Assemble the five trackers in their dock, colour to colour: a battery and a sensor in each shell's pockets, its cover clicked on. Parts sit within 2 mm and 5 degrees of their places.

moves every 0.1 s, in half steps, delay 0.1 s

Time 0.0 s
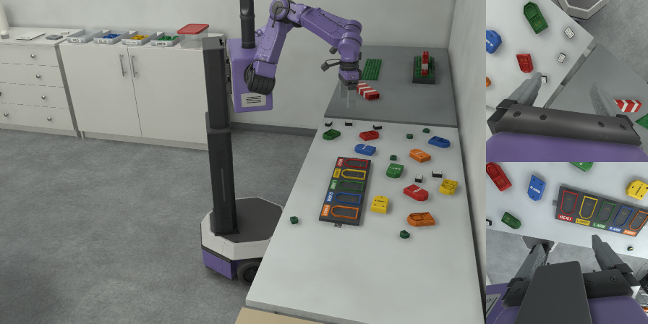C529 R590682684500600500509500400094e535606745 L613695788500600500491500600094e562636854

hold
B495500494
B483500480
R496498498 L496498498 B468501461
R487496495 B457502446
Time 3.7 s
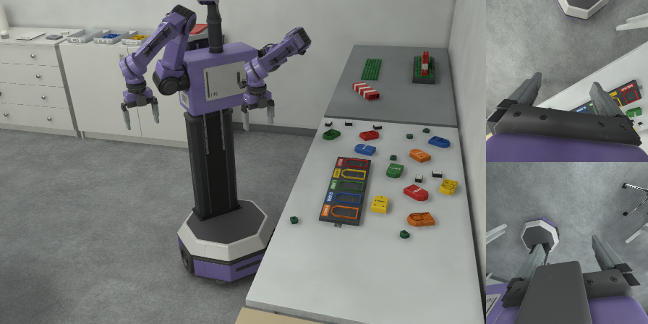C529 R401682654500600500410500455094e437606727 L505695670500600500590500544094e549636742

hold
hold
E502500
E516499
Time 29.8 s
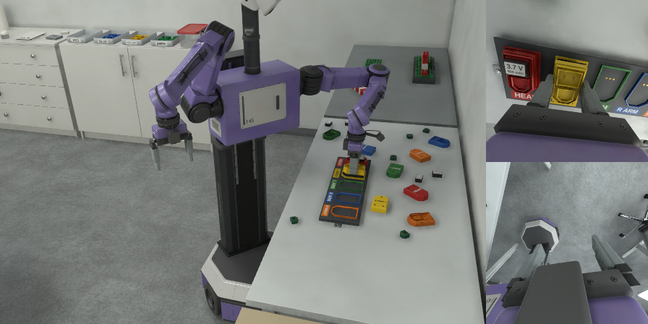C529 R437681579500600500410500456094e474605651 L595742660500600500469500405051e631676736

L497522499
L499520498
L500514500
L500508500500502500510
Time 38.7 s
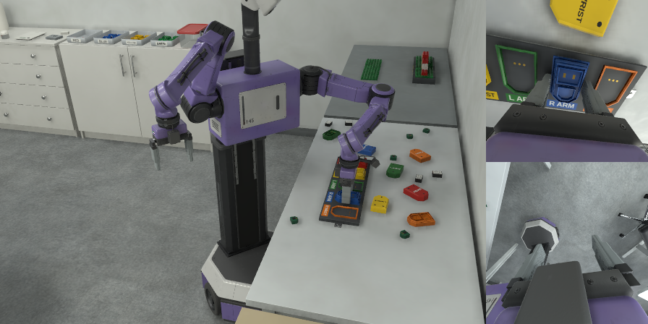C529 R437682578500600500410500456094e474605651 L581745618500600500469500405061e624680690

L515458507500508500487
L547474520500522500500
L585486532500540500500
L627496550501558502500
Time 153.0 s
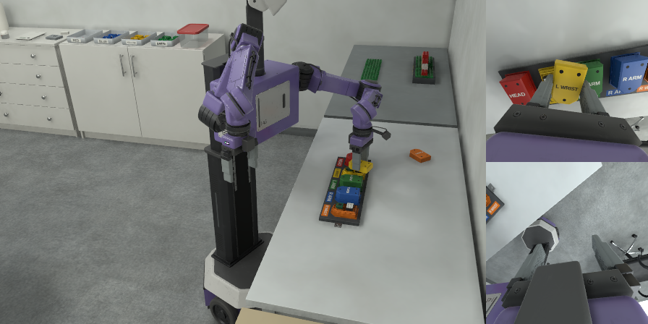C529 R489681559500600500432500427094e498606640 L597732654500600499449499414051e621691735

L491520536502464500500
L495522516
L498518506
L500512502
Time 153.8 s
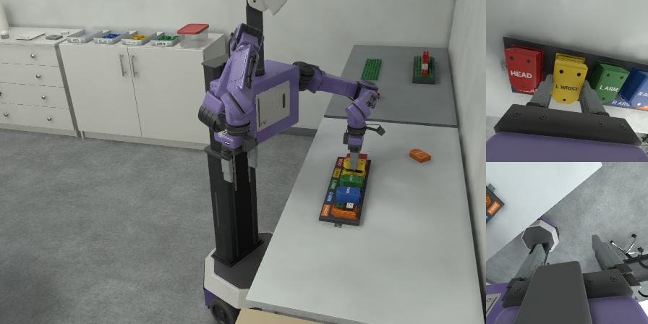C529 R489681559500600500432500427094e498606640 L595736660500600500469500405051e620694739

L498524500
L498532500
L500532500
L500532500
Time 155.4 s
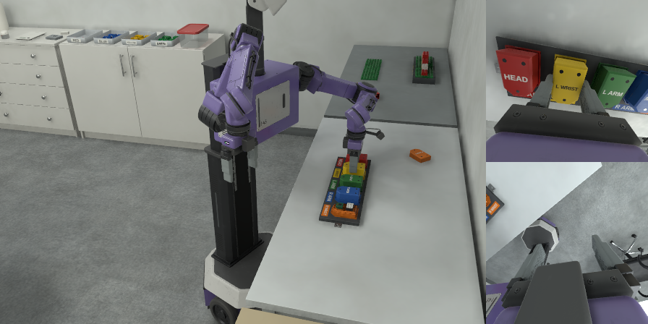C529 R489681559500600500432500427094e498606640 L595740660500600500469500405051e619696740

L500508500
L500510500
L500506500500500500510
hold
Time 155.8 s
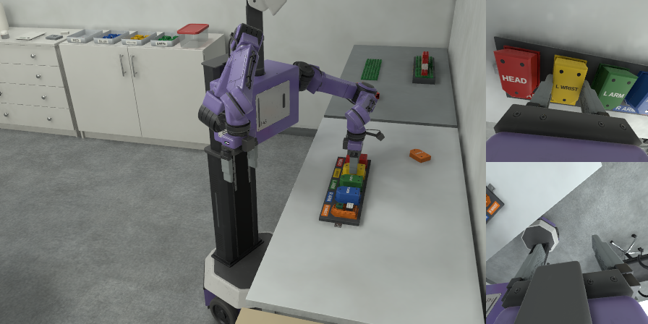C529 R489681559500600500432500427094e498606640 L595741660500600500469500405051e619697740

hold
hold
L500496500
L500480500
L500464500
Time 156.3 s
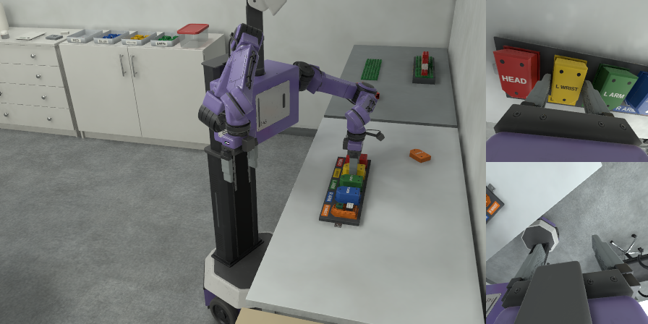C529 R489681559500600500432500427094e498606640 L595741660500600500469500405061e619697740

L504456502500502500500
L514460507500506500505
L543474522500514500500
L581486537500524500500
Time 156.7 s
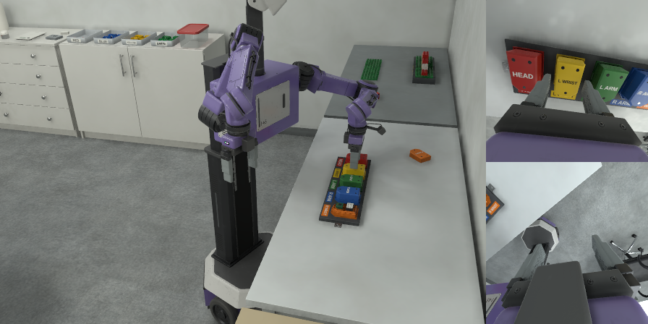C529 R489681559500600500432500427094e498606640 L596734661500600500467500406061e620693740

L620496555500536500500
L646498568500546500500e495462588
L661500576500550500500e489464586
L665500578500552500500e487468574
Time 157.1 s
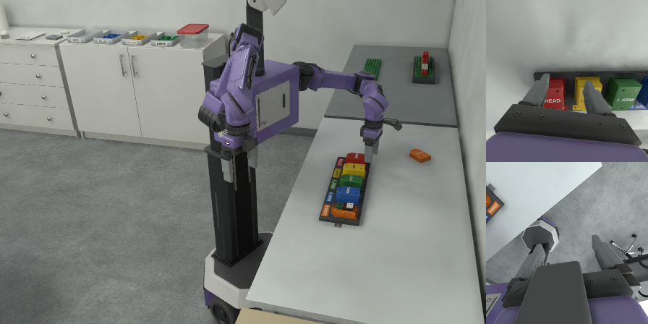C529 R489681559500600500432500427094e498606640 L616734670500600500447500415066e621688751

L667500580500554500500e488468558
L667502580500554498500e490474542
L667512578500554498500e495482522
L661524574500552498500e498494508
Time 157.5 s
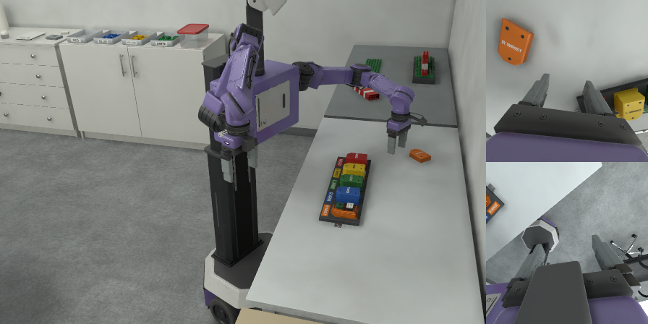C529 R489681559500600500432500427094e497606640 L644734683499600500424499435066e619682762

L638538565500544498500
L606546550500534498500
L565542530500522498500
L533530515
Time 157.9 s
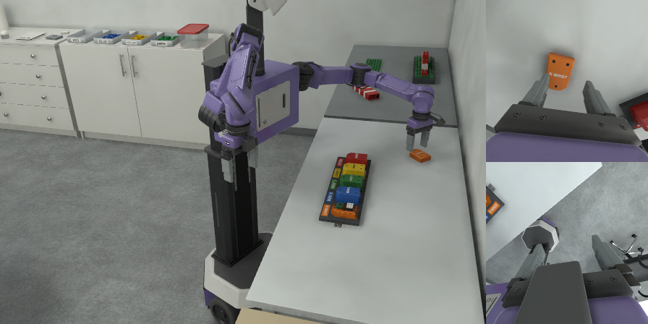C529 R489681559500600500432500427094e498606640 L667740693499600499411499455066e619682762

hold
L502508500
hold
hold
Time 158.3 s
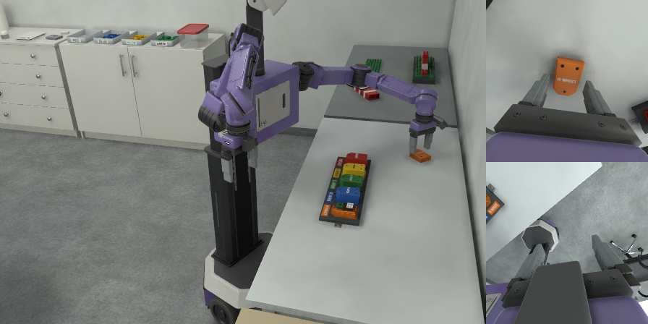C529 R489681559500600500432500427094e498606640 L669743695500600500409500458066e619683762

hold
hold
L498522498
L498542498
L498544498
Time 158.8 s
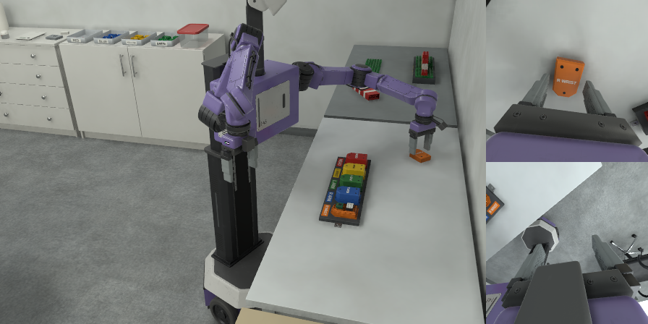C529 R489681559500600500432500427094e498606640 L669746694500600500409500458066e619684761

L500528500500500500460
L500510500500500500460
L500504500500500500460
L500504500500500500490
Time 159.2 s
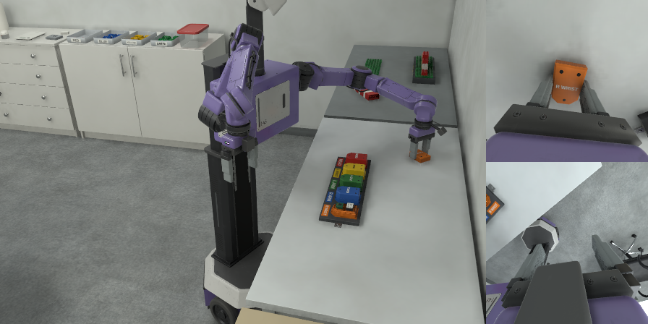C529 R489681559500600500432500427094e498606640 L669749694500600500409500458051e619685761

L500498500500500500490
L500472500500500500490
L498442498
L485420485500496500500
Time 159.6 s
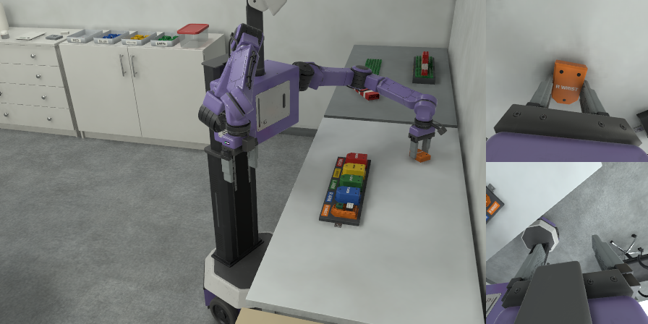C529 R489681559500600500432500427094e498606640 L669747694500600500409500458051e619684761

L465420465500492500500
L431436429502484500500
L402454398502476500500e512502460
L377472375502470500500e514516438
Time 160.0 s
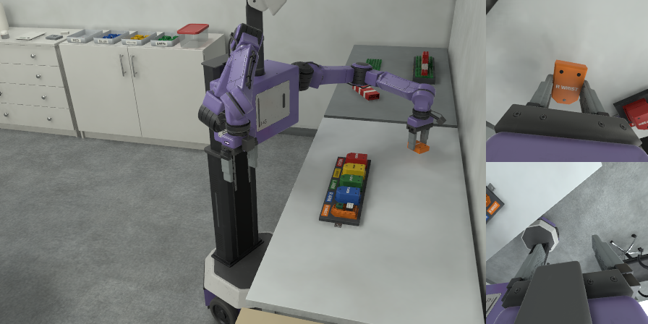C529 R489681559500600500432500427094e498606640 L662735687500600500412500453051e619681760

L365486363500466500500e515524419
L359494359500466500500e512530404
L359498357498466502500
L359500357498466502500
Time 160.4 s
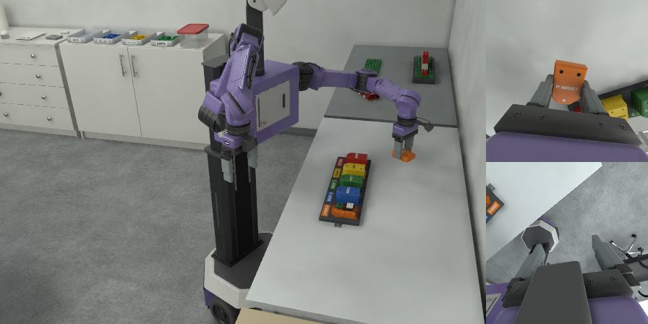C529 R489681559500600500432500427094e498606640 L640732664501600501423501437051e622684748

L359500357498464500500
L357500357500464500500
L357498356500464500500e464520353
L357498356500466500500e446520346
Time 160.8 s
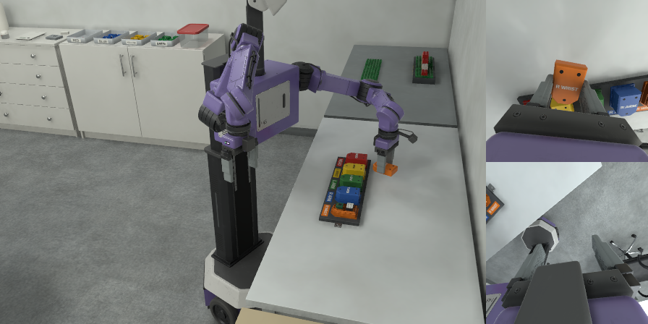C529 R489681559500600500432500427094e498606640 L616732640500600501437501422051e621688726

L357498356498466500500
L357500356498466500500
L361500361498466500500
L375502373498468500500
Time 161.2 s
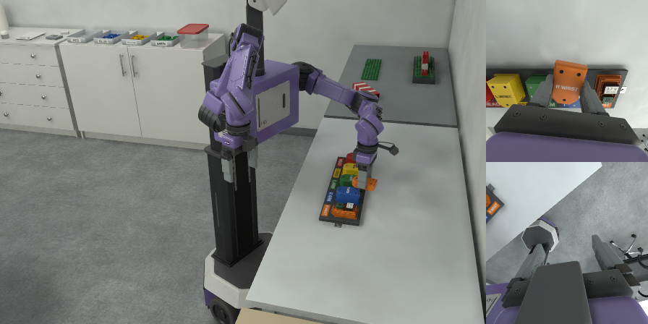C529 R489681559500600500432500427094e498606640 L592732616500600501454501411051e610690700

L394504394498472500500
L429512427498482500500
L460518458498490500500
L487520483
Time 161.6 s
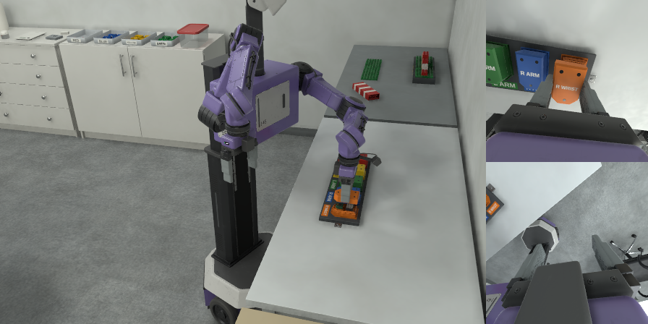C529 R489681559500600500432500427094e498606640 L575733599500600501467501405051e593688681

L498518494498498500500
hold
L500506500
hold
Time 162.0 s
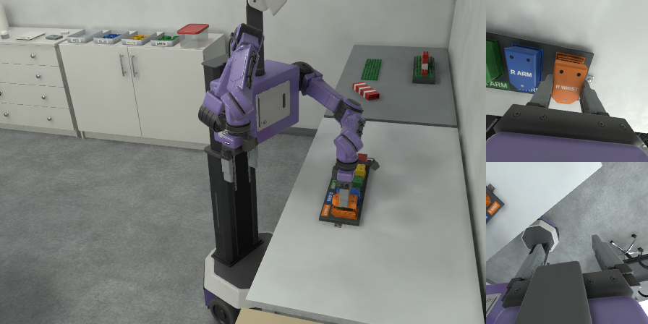C529 R489681559500600500432500427094e498606640 L574736597500600500469500405051e591690679

hold
hold
L504512500
L504522500
L504530502
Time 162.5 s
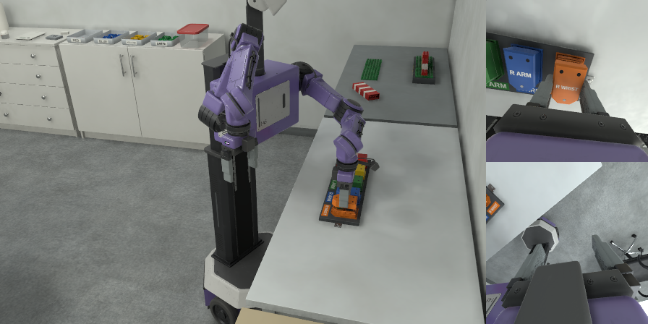C529 R489681559500600500432500427094e498606640 L574737597500600500469500405051e591690679

L502532502
L500532502
L500530500
L500526500
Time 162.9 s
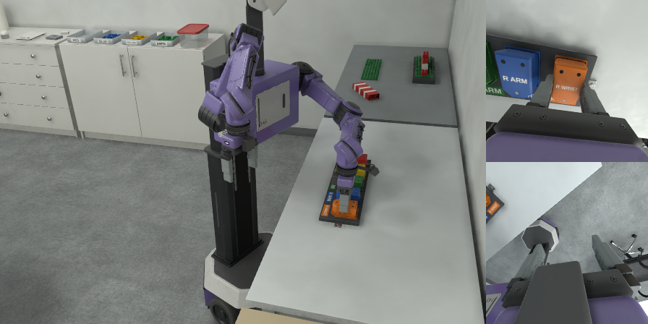C529 R489681559500600500432500427094e498606640 L575741598500600500469500405051e590693680

L500520500
L500506500
L500490500
L500488500
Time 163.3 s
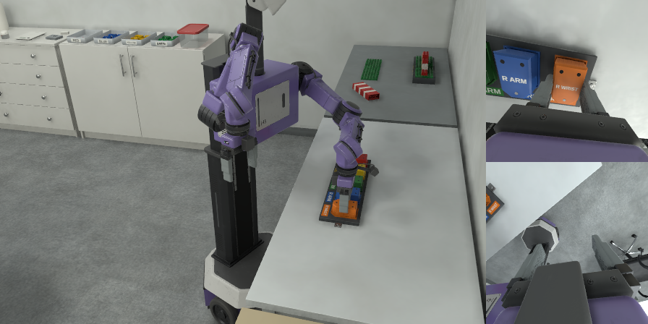C529 R489681560500600500432500427094e498606640 L575741597500600500469500405051e590693680

hold
L500490502
hold
hold
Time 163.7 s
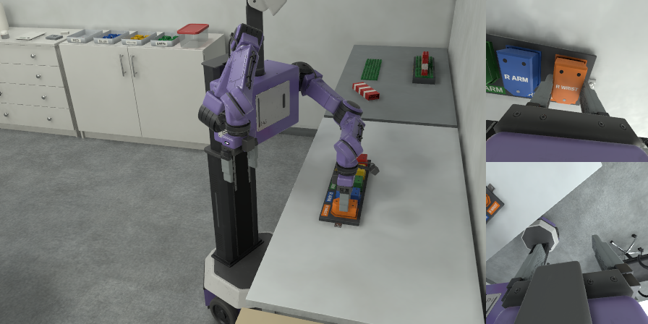C529 R489681559500600500432500427094e498606640 L575740598500600500469500405051e590692680

hold
L500504500
L500508500
L500510500
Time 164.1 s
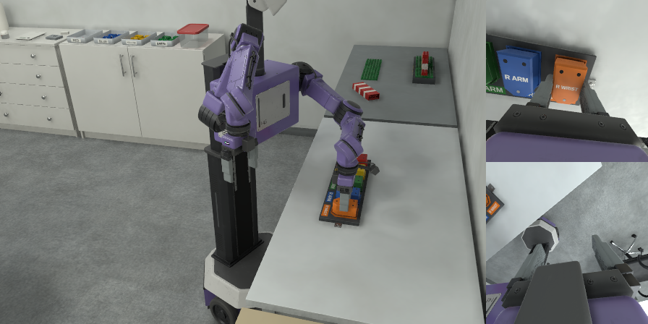C529 R489681559500600500432500427094e498606640 L575740597500600500469500405051e590692680

L500506500500500500510
hold
hold
hold
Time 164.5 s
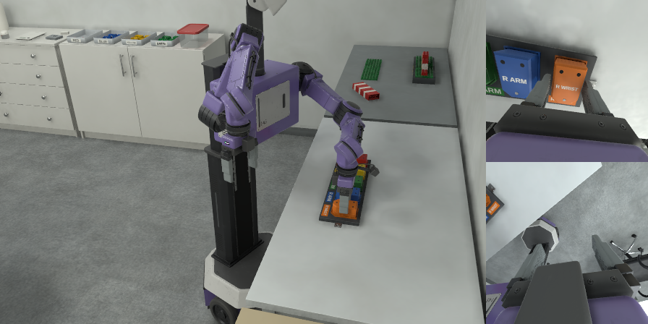C529 R489681559500600500432500427094e498606640 L575741597500600500469500405061e590692680

L500494500
L500466500e502488498
L500434502e508472496
L498410506
L497406516
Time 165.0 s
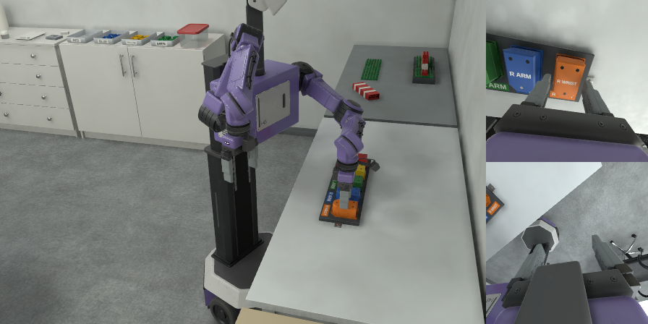C529 R489681559500600500432500427094e498606640 L575735598500600500469500405061e591691679

L492410540
L490420564
L487432584
L487446592
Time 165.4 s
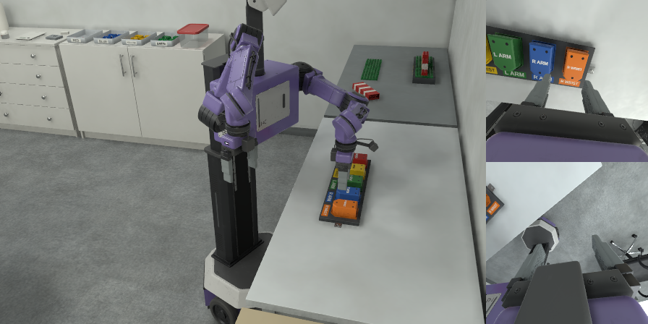C529 R489681559500600500432500427094e498606640 L573720604500600500469500405061e596684682

L487460578
L490474556
L495486530
hold
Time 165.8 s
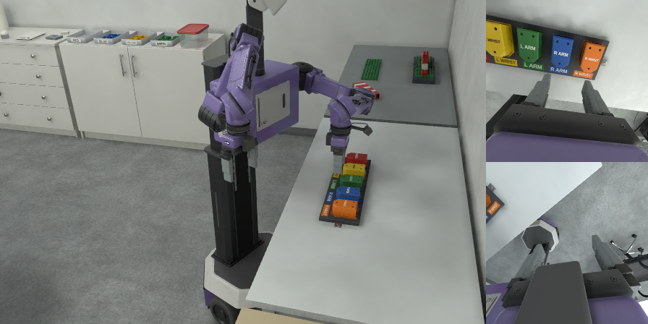C529 R489681559500600500432500427094e498606640 L571713616500600499469499405061e605682689

hold
hold
hold
hold
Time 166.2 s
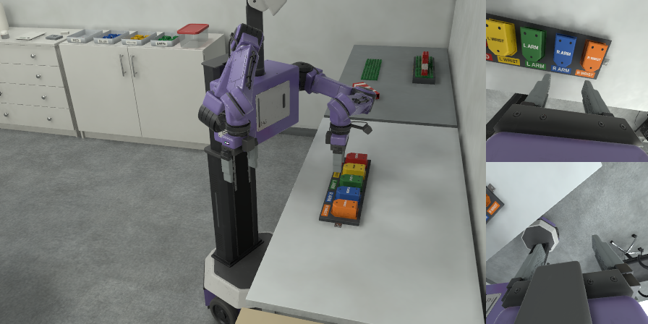C529 R489681559500600500432500427094e498606640 L571713617500600500469500405061e605682690

hold
hold
hold
hold
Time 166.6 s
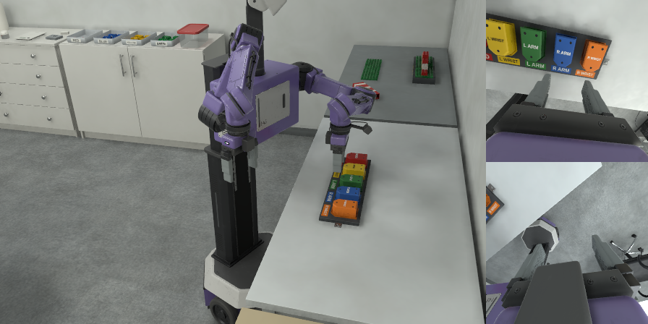C529 R489681559500600500432500427094e498606640 L571713617500600500469500405061e605682690

done
